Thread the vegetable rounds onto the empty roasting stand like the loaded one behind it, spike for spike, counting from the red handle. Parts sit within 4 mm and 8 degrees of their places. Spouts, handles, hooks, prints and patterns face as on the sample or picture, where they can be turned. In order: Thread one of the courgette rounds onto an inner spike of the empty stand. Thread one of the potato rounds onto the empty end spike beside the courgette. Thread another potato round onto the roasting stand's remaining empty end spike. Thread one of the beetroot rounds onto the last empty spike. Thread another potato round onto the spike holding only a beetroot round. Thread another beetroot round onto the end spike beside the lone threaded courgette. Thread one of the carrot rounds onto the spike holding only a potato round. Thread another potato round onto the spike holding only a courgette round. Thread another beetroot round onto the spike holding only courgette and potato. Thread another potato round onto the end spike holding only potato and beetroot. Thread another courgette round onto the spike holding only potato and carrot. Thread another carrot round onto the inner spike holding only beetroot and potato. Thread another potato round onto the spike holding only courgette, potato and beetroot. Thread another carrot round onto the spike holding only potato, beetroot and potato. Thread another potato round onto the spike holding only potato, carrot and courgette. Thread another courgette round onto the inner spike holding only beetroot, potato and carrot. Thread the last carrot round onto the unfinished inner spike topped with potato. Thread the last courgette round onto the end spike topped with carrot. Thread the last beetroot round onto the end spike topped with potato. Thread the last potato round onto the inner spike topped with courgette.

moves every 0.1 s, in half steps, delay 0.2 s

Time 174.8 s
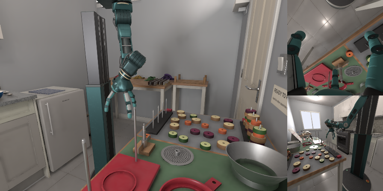C514 R479560425500600500600500492148t500416653i573542653m427542653e481512487

hold
R500494500500490500500t500506500i495497500m505497500
R500486500500476500500t500512500i490494500m510494500
R498480501500466500500i490494500m510494500
R498478501500462500500t500509500i491495500m509495500
R506474498500466500500t500506500i491495500m509495500
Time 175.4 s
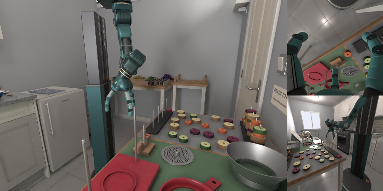C514 R479557425500600500600500506131t500426653i564537653m436537653e481513488

R515472495500474500500t500505500i491495500m509495500
R534474487500476500500t500505500i491495500m509495500
R556482479500470500500t500507500i491495500m509495500
R570490474500464500500t500508500i490495500m509495500
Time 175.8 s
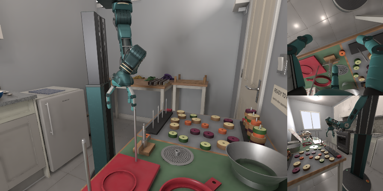C514 R484551423500600500596500529109t500434653i553531653m447530653e482513489

R574498473500460500500t500508500i490494500m510494500
R576504478500460500500t500508500i490494500m510494500
R577506479499462498500t500508500i490494500m510494500
R577508482499462498500t500508500i490494500m510494500
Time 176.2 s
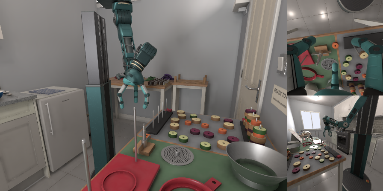C514 R497551418499600501585500552088t500443653i543525653m457525653e488511486

R576510485499462498500t500508500i495497500m505497500
R579512491500460500500t500511500i495497500m505497500
R579510493499462498500t500512500i496498500m504498500
R578512499499462498500t500501499i497499499m503499499
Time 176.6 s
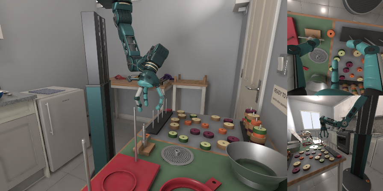C514 R513553415499600500568500573068t500453653i535520653m465520653e494508485

R578512502499462498500t500506498i489494497m511493497
R579514509500460500500t500504500i499500500m501499500
R578514515500460500500t500507500i494497499m506497499
R575514520499462498500t500513497i488493495m512493495
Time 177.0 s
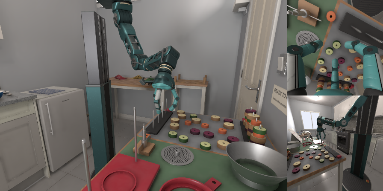C514 R529556416499600500545500589052t500461652i527516651m473516651e500506485

R575514526500462497500t500501500i503502500m497502500
R570516532500462500500
R568516537500460500500i510506503m490506503
R565518545499460498500
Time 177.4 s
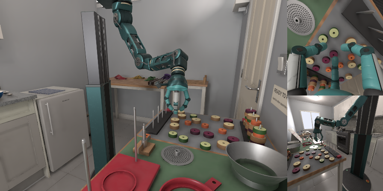C514 R545559421499600500519500598047t500466652i527515651m473515651e505505488

R563518549500462497500
R558518553502462499500
R554516557500462500500
R549518561500462500500
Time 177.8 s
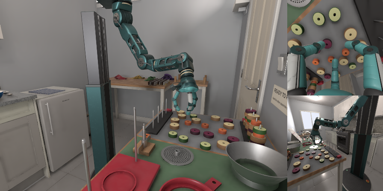C514 R558562430500600500491500600056t500464652i531518652m469518652e508506493

R546518563499462498500
R543520566502460499500
R539522570502460499500
R536520569502462499500
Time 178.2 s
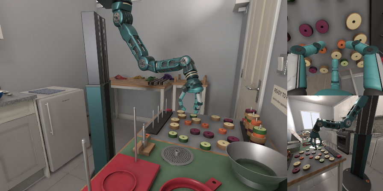C514 R568566443499600500464500593056t500464652i531518652m469518652e509509499

R533522572500462500500
R530524572500462500500
R528528573502462499500
R525532573502462499500
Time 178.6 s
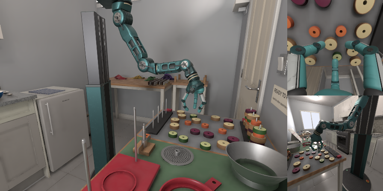C514 R575571458499600500439500580056t500464652i531518652m469518652e507512506

R521540571500462500500
R516542555500472500500
R509540532502484499500
R503526513502494499500
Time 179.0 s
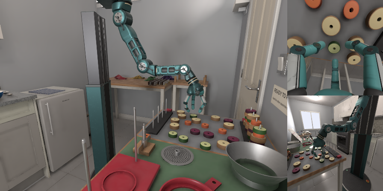C514 R579579472499600500421500562056t500464652i531518652m469518652e506514511

R500512503
hold
hold
R500502500
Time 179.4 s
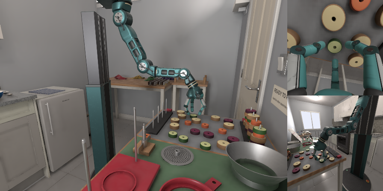C514 R580582474500600500420500560056t500464652i531518652m469518652e506514511

R502514499t500504500i496498500m504498500
R503526497
R502524499t500504500
R502514499t500504500i496498500m504498500
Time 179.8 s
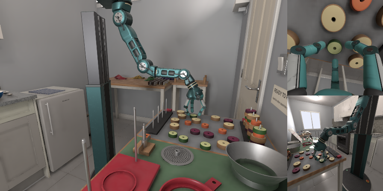C514 R580585473500600500420500560050t500467652i529517652m471517652e507513511

Rt500504500i496498500m504498500
Rt500504500
Rt500504500i496498500m504498500
Rt500504500i496498500m504498500
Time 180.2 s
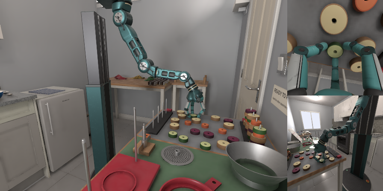C514 R580587473500600500420500560041t500471652i525514652m475514652e508513510

Rt500499500i500500501m500500501
R500498500t500504499i495497498m505497498
R497482500t500508497i490494496m510494496
R492464497500502500500t500512495i486492493m514492493
R470446489500510500500t500511496
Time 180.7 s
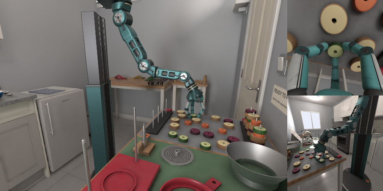C514 R580585473500600500420500560038t500473652i524514652m476514652e507513511

R445440479500518500500t500510496
R423438468500524500500i488493495m512493495
R413444463500526500500
R408450463500528500500
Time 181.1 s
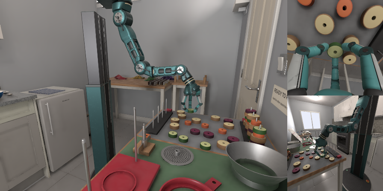C514 R570574469501600500427500568036t500474652i523513652m477513652e499517512

R407454461500530503500
R405456460500532503500
R404458458500532503500
R402460460501530502500
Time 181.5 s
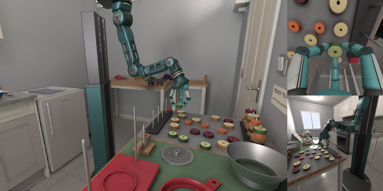C514 R551564461501600500443501582036t500474652i523513652m477513652e489520514

R404462461501530502500
R411470463500528500500
R422480467498526501500
R444496477500518503500
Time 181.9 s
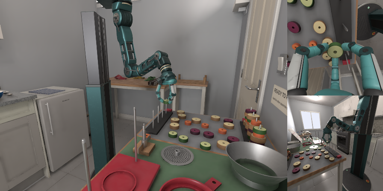C514 R532556453501600500461500592036t500474652i523513652m477513652e482522515

R468508488500510503500
R488510495
hold
hold
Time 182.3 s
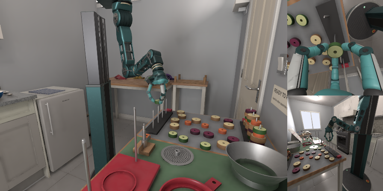C514 R523556450500600500470500595036t500474652i523513652m477513652e480522516

hold
R502510499
R500520497500502500500
R500524497
R499522498
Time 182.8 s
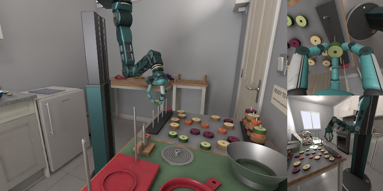C514 R523558450500600500470500595036t500474652i523513652m477513652e480522516

R500520500
R500522500
R501518502
hold
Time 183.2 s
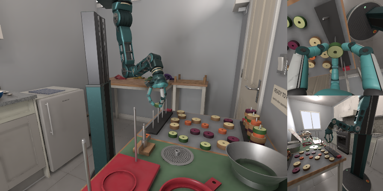C514 R523561450500600499471501596036t500474652i523513652m477513652e479522516

hold
hold
R500520500
R500534500
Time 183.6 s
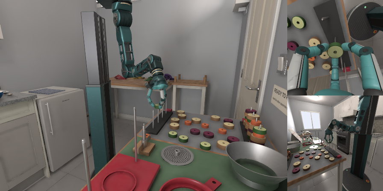C514 R523562450500600500471500596036t500474652i523513652m477513652e479522517

R500550500
R500560500
R501568502
R501572502
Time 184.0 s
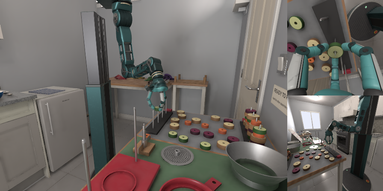C514 R523568450500600500471500596036t500474652i523513652m477513652e478522518

R500570500
R500566500
R501552502
R501540502
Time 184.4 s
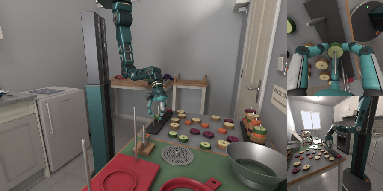C514 R523581450500600500471500596036t500474652i523513652m477513652e478523518

hold
R500522503
hold
hold
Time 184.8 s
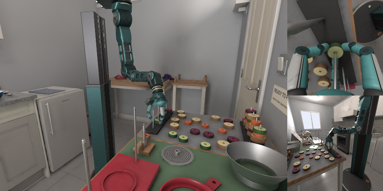C514 R523584450501600499471501596036t500474651i523513651m477513651e478523518

R500512500t500504499i494496498m506496498
R498504501t500499500i499500500m500500501
R500502500i501500500m499500500
Rt500499500i501501500m499501500
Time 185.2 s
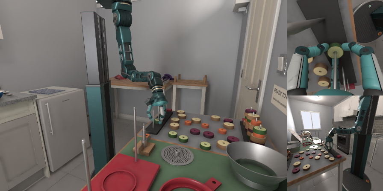C514 R523584450500600499471501596036t500474651i523513651m477513651e478523518

Rt500498500i502501500m499501500
R500496503t500497500i502501500m498501500
R500478503t500490500i508505500m492505500
R501456502500498500500t500489501i509505501m490506501
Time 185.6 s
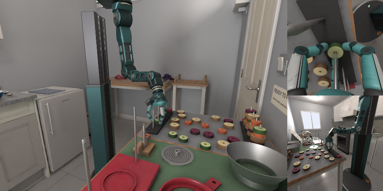C514 R523584450500600500471500596041t500471651i525514651m475514651e478523519

R508428506500496500500m492505501
R516408513500494500500
R530402529500488500500i502501500
R545410543501482502500
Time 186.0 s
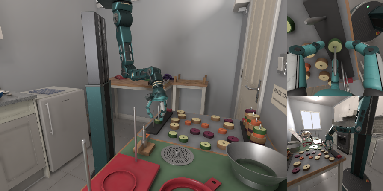C514 R525571451500600499468501595062t500460652i534519652m466520652e478523519

R563432562501474502500i501501500
R574456571503468500500
R580482579503466500500
R584498580502466499500
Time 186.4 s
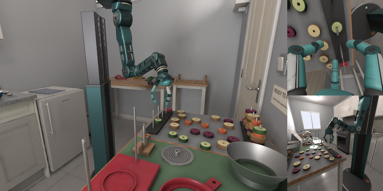C514 R535557461500600499455501589063t500460652i535520652m466520652e481522518

R584516580500466500500
R580532579502466499500
R571554571502470499500
R562572560502474499500
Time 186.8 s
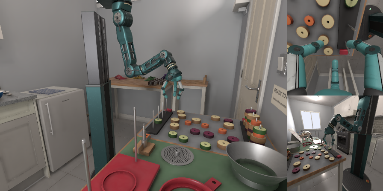C514 R552557477499600499435500576063t500460652i535520652m466520652e486522520

R544586542502480499500
R528590526502488499500
R512578511
R505554503500498497500
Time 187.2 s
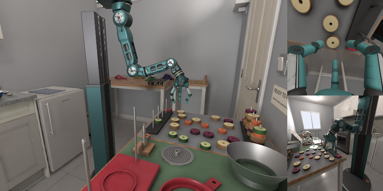C514 R563572488499600500423499563063t500460652i535520652m465520652e488521521

R500528500
hold
hold
hold
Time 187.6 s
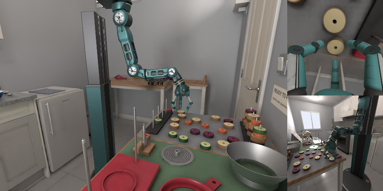C514 R564582489500600500422500562063t500460652i535520652m465520652e488521522

R500512500t500503500i498499500m502499500
R500524500t500505500i496498500m504498500
R499524498
R502514499t500505500i496498500m504498500
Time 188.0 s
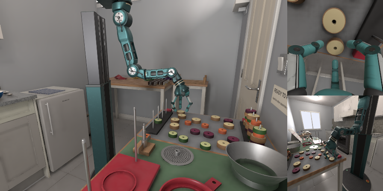C514 R564584489500600500422500562062t500461652i534520652m466520652e488521522

Rt500505500i496498500m504498500
R500500500t500505500m504498500
Rt500505500i497498500m504498500
Rt500500501i499500500m504498500
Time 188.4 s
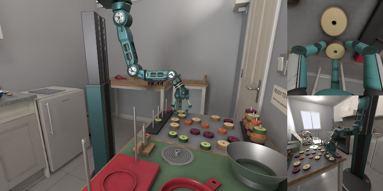C514 R564586489500600500422500562049t500468652i529517652m471517652e488521521

Rt500499500i501500500m504498500
R500496500t500505498i495497498m505497498
R499480498500502500500t500515495i483490494m515491494
R498460491500504500500t500523491i473485488m525486487
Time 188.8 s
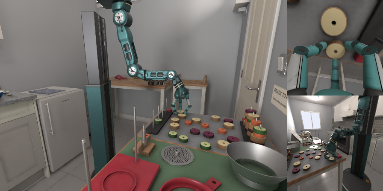C514 R564586489500600500422500562047t500468653i530517652m474515653e488521522

R491442465500510500500t500524490i472484486m527484485
R484434438500516500500
R473438416500524500500
R463446405498528501500
